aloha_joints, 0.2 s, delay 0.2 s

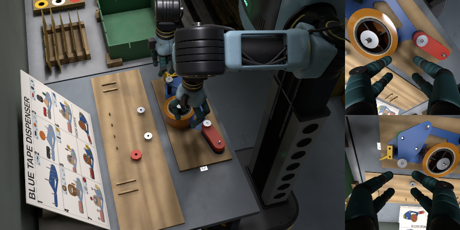R joints 58 54 -87 132 -124 84 163, 330 -150 150, 8 1 -100, -10 99 0, 32, tips 18 -24 131, 19 24 131, -19 24 131, -19 -24 131. L joints 105 2 -136 119 -102 47 -111, 297 38 111, 6 5 -100, -67 74 0, 37, tips 18 27 131, 19 -27 131, -19 -27 131, -19 27 131. Torso joints 868. Base. Camera 525 728 1063, -15 -59 -79, -97 26 -1
[1.832, 0.029, -2.381, 2.072, -1.778, 0.818, -1.942, 0.33, 0.018, 0.027, 0.131, 0.019, -0.027, 0.131, -0.019, -0.027, 0.131, -0.019, 0.027, 0.131, 1.007, 0.948, -1.523, 2.306, -2.170, 1.462, 2.848, 0.29, 0.018, -0.024, 0.131, 0.019, 0.024, 0.131, -0.019, 0.024, 0.131, -0.019, -0.024, 0.131, 0.868, 0.000, 0.000, 0.000]

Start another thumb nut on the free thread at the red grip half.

[1.590, 0.132, -2.261, 1.703, -1.666, 0.969, -1.596, 0.34, 0.018, 0.027, 0.131, 0.019, -0.027, 0.131, -0.019, -0.028, 0.131, -0.019, 0.027, 0.131, 1.008, 0.949, -1.522, 2.308, -2.169, 1.462, 2.848, 0.29, 0.018, -0.024, 0.131, 0.019, 0.024, 0.131, -0.019, 0.023, 0.131, -0.019, -0.024, 0.131, 0.868, 0.000, 0.000, 0.000]
